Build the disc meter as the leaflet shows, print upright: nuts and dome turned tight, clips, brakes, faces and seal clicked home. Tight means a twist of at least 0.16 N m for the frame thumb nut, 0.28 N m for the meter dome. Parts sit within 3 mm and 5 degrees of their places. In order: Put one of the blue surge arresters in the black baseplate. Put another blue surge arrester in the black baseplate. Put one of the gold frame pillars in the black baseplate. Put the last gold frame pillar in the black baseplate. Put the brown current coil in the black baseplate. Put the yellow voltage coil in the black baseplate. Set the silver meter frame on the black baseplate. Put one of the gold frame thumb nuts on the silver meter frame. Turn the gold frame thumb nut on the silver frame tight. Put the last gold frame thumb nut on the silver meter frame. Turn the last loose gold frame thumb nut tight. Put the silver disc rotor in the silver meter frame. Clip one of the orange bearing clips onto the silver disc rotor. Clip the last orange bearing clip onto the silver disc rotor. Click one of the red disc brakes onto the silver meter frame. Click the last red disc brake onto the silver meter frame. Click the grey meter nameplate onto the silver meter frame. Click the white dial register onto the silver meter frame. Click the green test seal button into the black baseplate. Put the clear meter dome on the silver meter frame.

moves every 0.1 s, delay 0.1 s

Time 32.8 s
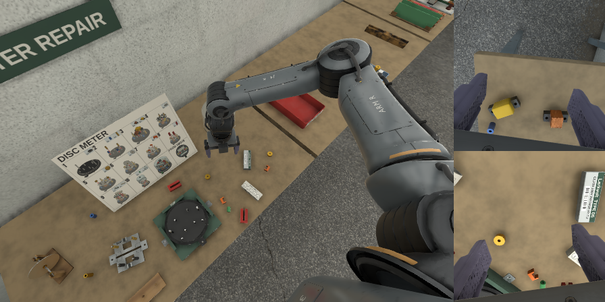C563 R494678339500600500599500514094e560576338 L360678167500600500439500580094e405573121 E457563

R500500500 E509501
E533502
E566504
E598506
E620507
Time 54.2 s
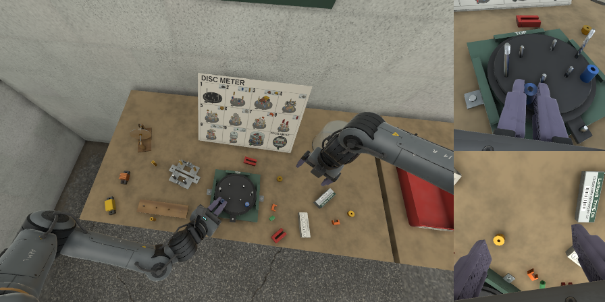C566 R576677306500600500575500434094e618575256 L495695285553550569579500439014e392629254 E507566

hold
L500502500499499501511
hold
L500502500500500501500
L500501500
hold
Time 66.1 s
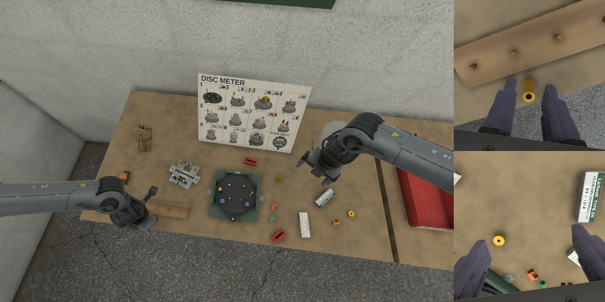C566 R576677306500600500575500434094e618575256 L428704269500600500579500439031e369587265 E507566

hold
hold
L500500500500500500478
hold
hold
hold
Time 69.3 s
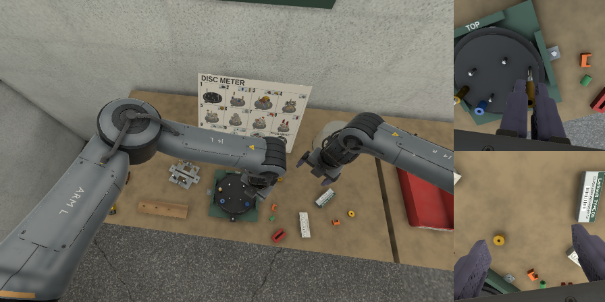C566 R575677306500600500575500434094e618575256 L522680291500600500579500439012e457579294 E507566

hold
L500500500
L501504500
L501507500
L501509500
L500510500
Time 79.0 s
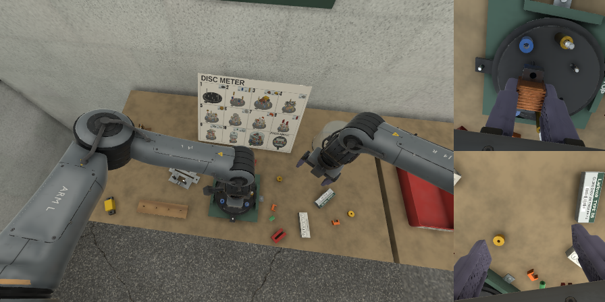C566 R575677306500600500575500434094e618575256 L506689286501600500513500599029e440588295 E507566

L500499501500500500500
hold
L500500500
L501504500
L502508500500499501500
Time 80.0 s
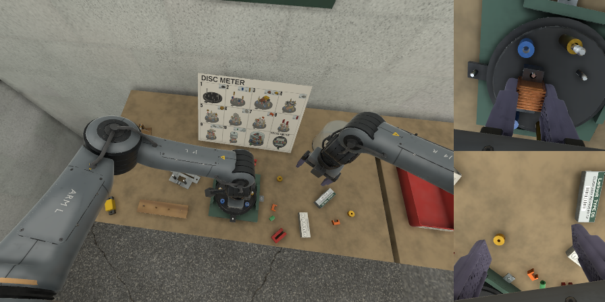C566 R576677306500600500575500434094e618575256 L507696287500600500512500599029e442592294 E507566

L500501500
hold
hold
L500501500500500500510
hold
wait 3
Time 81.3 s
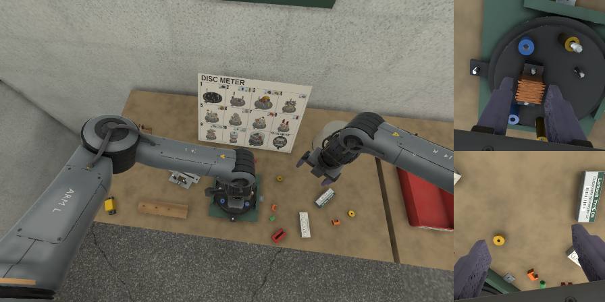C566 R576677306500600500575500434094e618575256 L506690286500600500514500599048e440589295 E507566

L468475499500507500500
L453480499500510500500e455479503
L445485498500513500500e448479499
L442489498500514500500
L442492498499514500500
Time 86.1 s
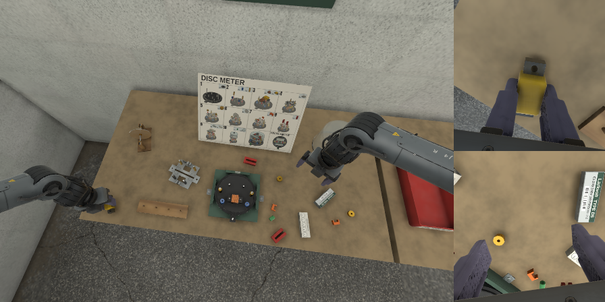C566 R575677306500600500575500434094e618575256 L385699284500600500593500538029e355576244 E507566

L546479523500489500500
L553483522500488500500
L557485519500487500500
L557487517500485500500e527504541
L558490515499484500500e531504542
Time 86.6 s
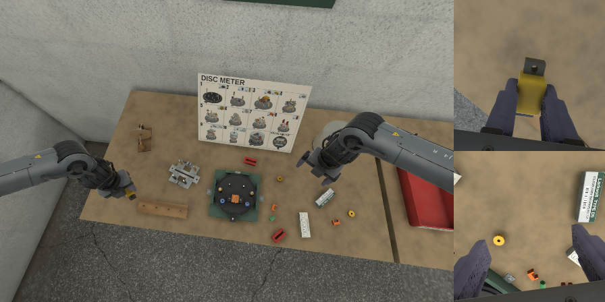C566 R576677306500600500575500434094e618575256 L409690295500600500584500555029e362577258 E507566

L559491514499484500500e534506540
L559491511500484500500e537507537
L559492510500484500500e539507534
L559493509500484500500e543507532
L560493507500483500500e546508529
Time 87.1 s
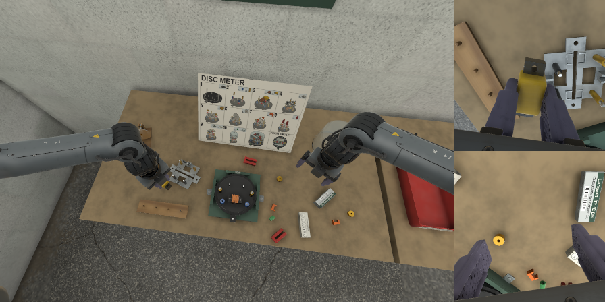C566 R575677306500600500575500434094e618575256 L446685302500600499561501579029e387582283 E507566

L560494506500484500500e549507526
L560495504500484500500
L561496502500485499500e553505519
L561498500500486499500e556498517
L560499498501486500500e557500512
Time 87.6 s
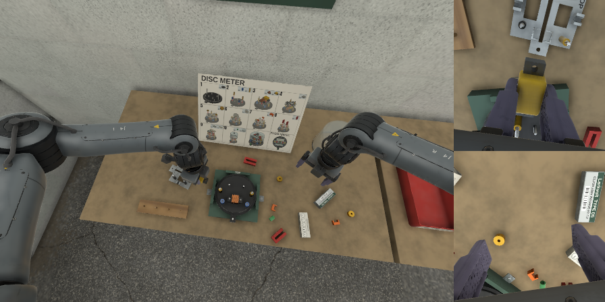C566 R576677306500600500575500434094e618575256 L479682304500600499534500594029e416584295 E507566

L558501495501487500500e556506506
L552506491500490500500
L541510490500492500500
L524514492500494500500
L509515496
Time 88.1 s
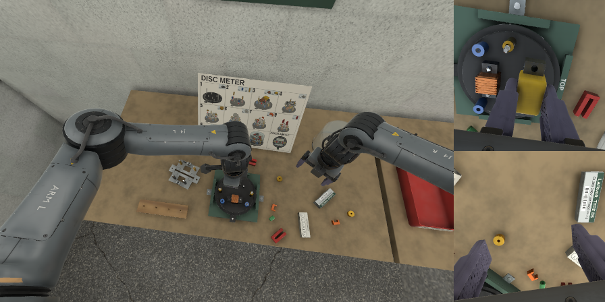C566 R576677306500600500575500434094e618575256 L507685300500600500515500599029e441590295 E507566

L501510499
hold
hold
L500499500
L500500500
L501503500500499500500
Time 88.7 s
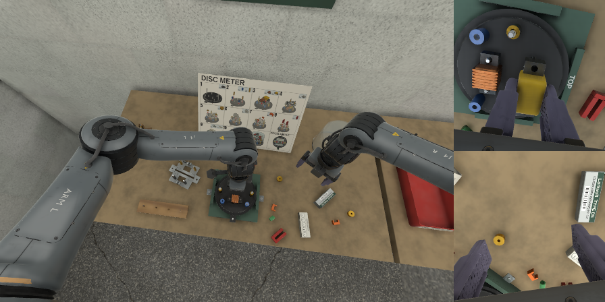C566 R576677306500600500575500434094e618575256 L508689300500600500513500599029e441591294 E507566

L501508500
L501511500
L500511500
L500510500
L500510500
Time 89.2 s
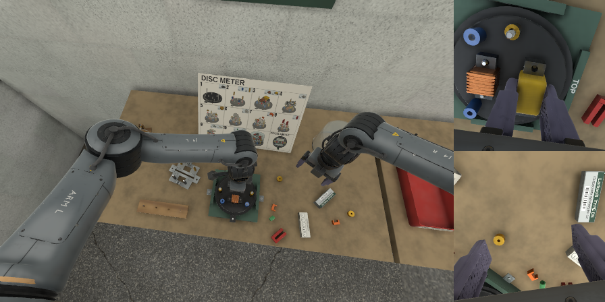C566 R576677306500600500575500434094e618575256 L508693300500600500513500599029e443594293 E507566

L500506500
hold
hold
L500501500500500499510
hold
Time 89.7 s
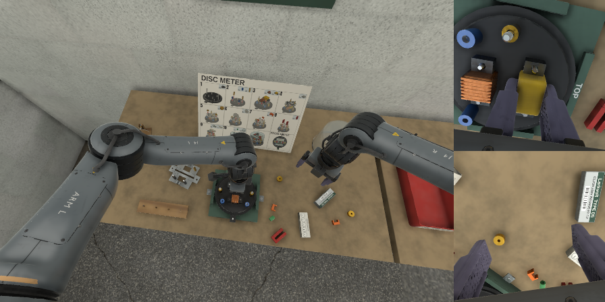C566 R576677306500600500575500434094e618575256 L508696300500600500513500599029e443595293 E507566

hold
hold
hold
hold
L500494500
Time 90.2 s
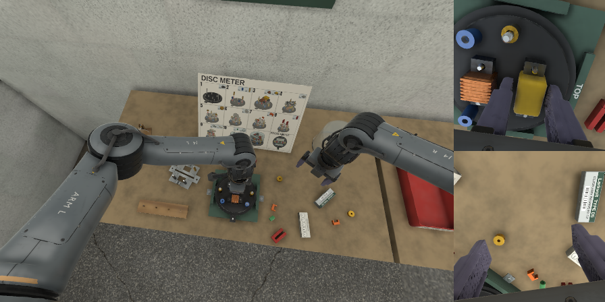C566 R576677306500600500575500434094e618575256 L508696300501600500513500599039e443595293 E507566

L500483500
L495475501500505500540
L487472503500515501540
L475474504500526501540e477474508
L462481505500536500540e464475506
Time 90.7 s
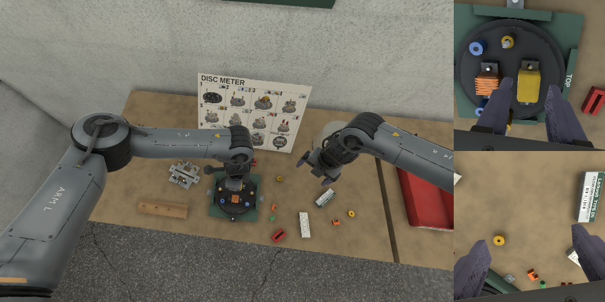C566 R576677306500600500575500434094e618575256 L503684301500600500534500594054e435586296 E507566

L454489506500541500529e459476503
L453494506500543500500
L456497507500544500500
L457499506500544500500
L456502506500544500500
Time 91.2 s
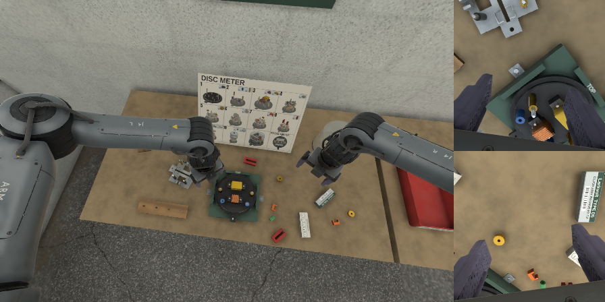C566 R576677306500600500575500434094e618575256 L478680304501600500592499539083e414575295 E507566

L454505506500544501500
L455508506500542501500e472489491
L457511507500538500500e473490490
L463510505500530500500e477498490
L473507503500520500500e479503490
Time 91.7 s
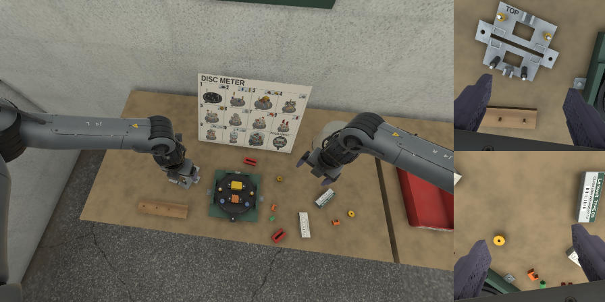C566 R575677306500600500575500434094e618575256 L454685308500600500594500467083e398571290 E507566

L485505502500511500500e487506493
L494502501e495504497
L499500501e498500499
L501500500500500500500e500501500
hold
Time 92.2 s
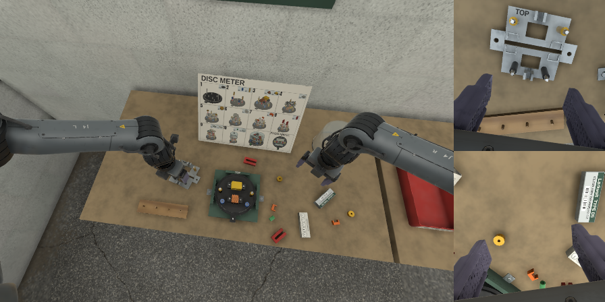C566 R576677306500600500575500434094e618575256 L450686308500600500591500458083e394572288 E507566

L500500500
L500505500
L500514500
L500522499
L501526500
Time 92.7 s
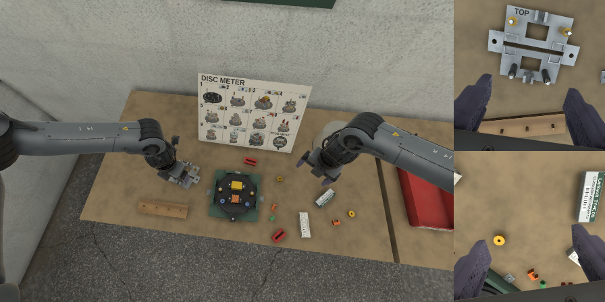C566 R576677306500600500575500434094e618575256 L450691308500600500591500457083e395576289 E507566

L500527500
L500525500
L499520500
L500514500
L500508500
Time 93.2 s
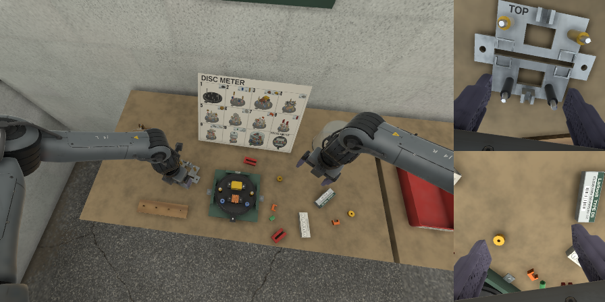C566 R576677306500600500575500434094e618575256 L450703308500600500591500458083e398583289 E507566

L500503500
hold
hold
L500500500500500500472
hold
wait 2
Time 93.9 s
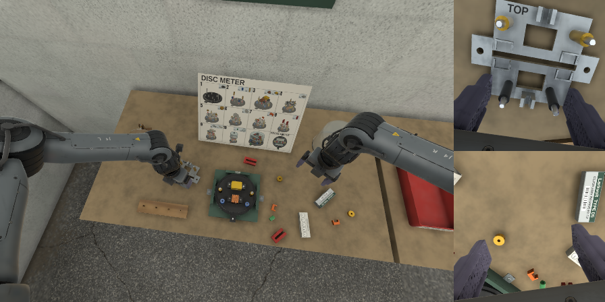C566 R576677306500600500575500434094e618575256 L450705308500600500591500458082e399584289 E507566

hold
hold
hold
hold
R506501496500496500460 L501493499
R516504489500488500460 L503481499500499500500
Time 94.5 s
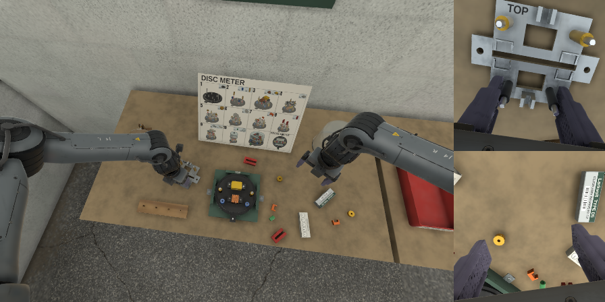C566 R576677306500600500575500434094e618575256 L450705308500600500591500457060e399584289 E507566

R527507480500476500460 L513469496500497500500
R536508473500464500500 L527461490500495500500
R542510470500456500500 L540459484500494500500
R542511471500454500460e520494469 L547463481500493500500
R539513473500453500471e517493471 L550468480500492500500
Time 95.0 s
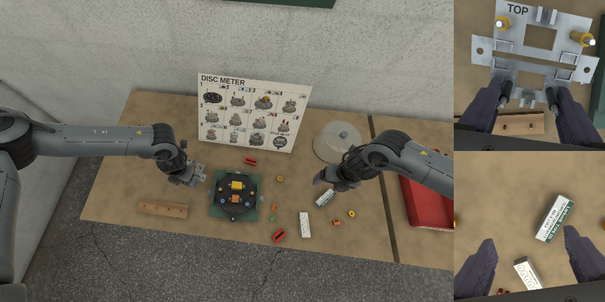C566 R591681295500600500598500481070e628574243 L461688303500600500593500464060e401577291 E507566

R538515474500452500500e514495474 L552472480500491500500
R537518473500454500500e513504471 L553477478500491500500
R537518473500457500500e512507469 L556483477500492500500
R533517476500466500500 L554493478500493500500
R525512483500477500500 L549504480500493500500
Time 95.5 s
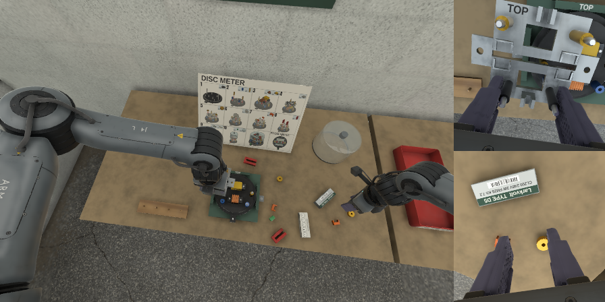C566 R615691278500600499573500568041e636574225 L493674290500600500598500481060e430575298 E507566

R514507490500487500500 L535512486500495499500
R505502496 L519516492500498499500
L506513498
L500506500
hold
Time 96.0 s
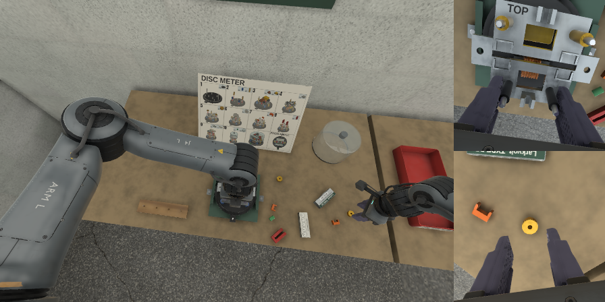C566 R620694274500600500561500579041e637574222 L506680285500600500599500487060e440581297 E507566

hold
hold
R500511500 L501504501501499500500
R500521500501499500500 L501508501
R500526499 L500510500
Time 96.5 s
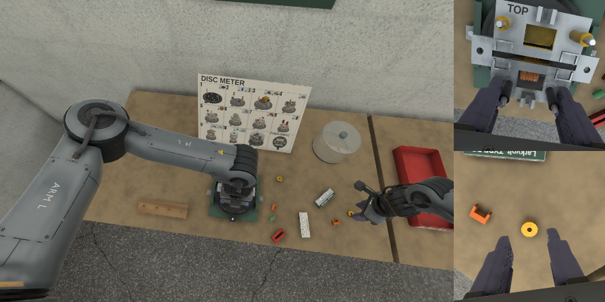C566 R620698274500600500560500580041e636576224 L506682285500600501599500488060e441582297 E507566

R501525499 L500510500
R500520500 L501510500
R500513501 L501508500
R501506500 L500505500
hold
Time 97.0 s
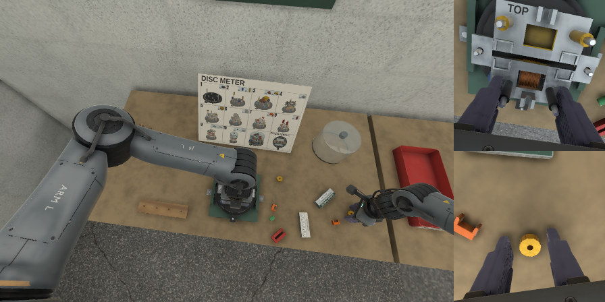C566 R620707274500600500560500580041e634581228 L506686285500600501599500488060e442585296 E507566

R500500500
hold
hold
hold
R500500500500500500471 L500500501500500500514
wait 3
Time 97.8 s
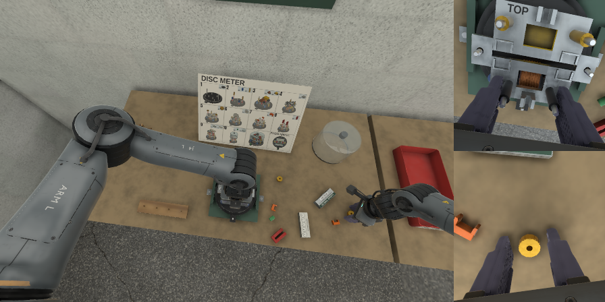C566 R620708274500600501560500580041e634581228 L506686285500600501599500487060e441585296 E507566

L500501500
hold
L500500499
R498493500 L500491500
R495484501500499500500 L500479500
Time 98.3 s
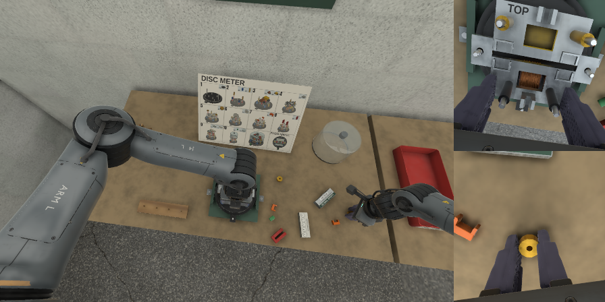C566 R620708274500600501560500580022e634581228 L506687285500600501599500488074e441585296 E507566

R484479504500495500500 L498473501
R468479506499491500500 L496473502e495478504
R454479508500488500500 L481479505e486470505
R447478510500485500500 L464486510e468476503
R443479509499483500500 L451492512e453487499
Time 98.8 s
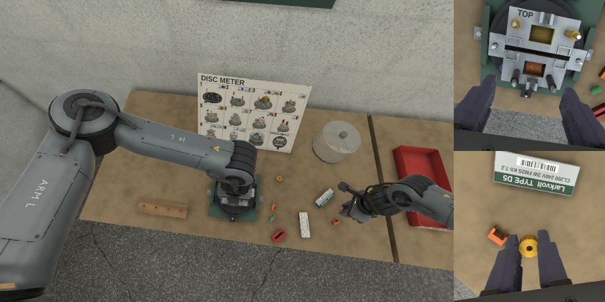C566 R604695277500600501547499588022e633576231 L501673287500600501599500488074e433571298 E507566

R443480511500482500500 L444497514e445491495
R443481510500481500500 L441501515e444492491
R443481509499480500500 L441502514499500500500e441498485
R443482509499480500500 L441503515e442502480
R442483511500480501500 L441506516e446499477
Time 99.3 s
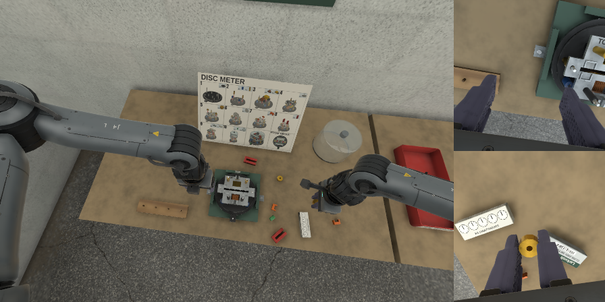C566 R572684283500600500512500599022e622574251 L469672295500600500599500488074e401569292 E507566

R442486509500481500500 L444507513
R442486510500481500500 L450505512
R442488511500482501500 L461504510
R442491511500483500500 L473503507
R448496509500486500500 L485501504
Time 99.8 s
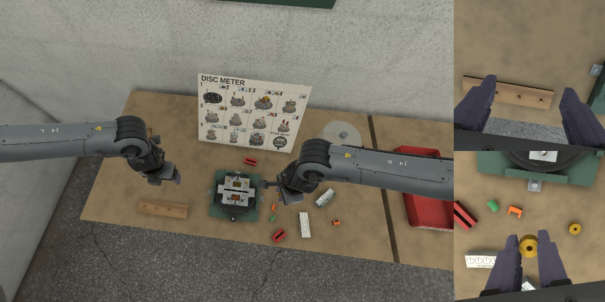C566 R540677288500600500476500597022e599573271 L443675301500600500599500488074e381569280 E507566

R455501507500489500500
R470507505500493500500
R486512502500497500500
R496510500500499501500
R499504500
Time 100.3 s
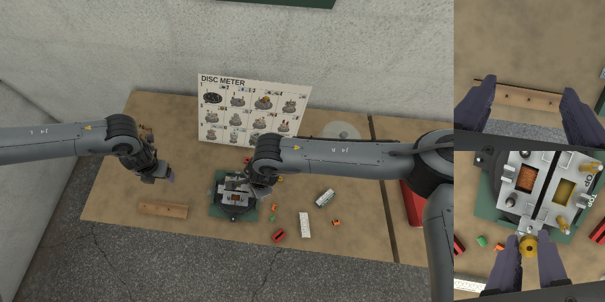C566 R522680291500600500462500592022e586577277 L440675302500600500599500488074e381569280 E507566

hold
hold
R501505500
R501510500500500499500
R501511499
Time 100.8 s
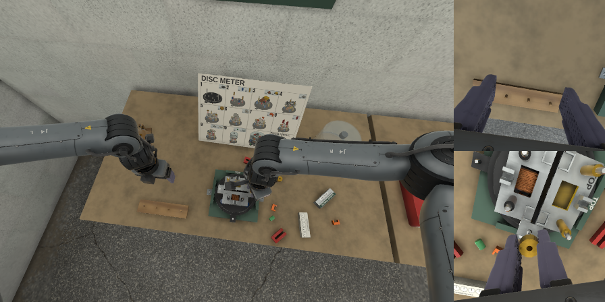C566 R522682291500600500462500592022e585578277 L440675302500600500599500488074e381569280 E507566

R500509500
R500508501
R500508500
hold
hold
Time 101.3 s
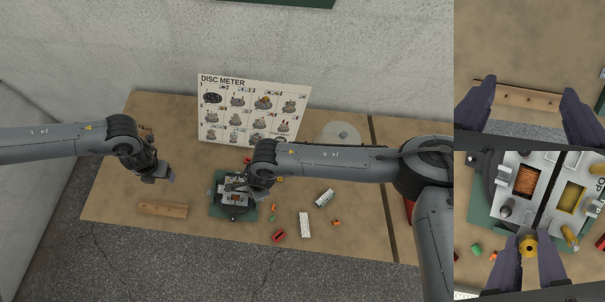C566 R522686291500600500462500592022e584580277 L440675302500600500599500488074e381569280 E507566

R500502500499524500500
R500502500500548500500e503511497
R500501500500556500500
R500501500500558500500
R500501500500558500500 L500500500
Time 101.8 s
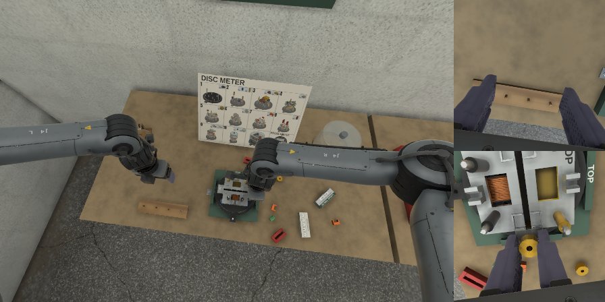C566 R522686291500600500528500596022e586585275 L440675302500600500599500488074e381569280 E507566

R500501500500558500500
R500501500500558500500e501505498
R500501500500558500500e501501499
R500501500500558500500e501502499
R500501500500557500500e502501499
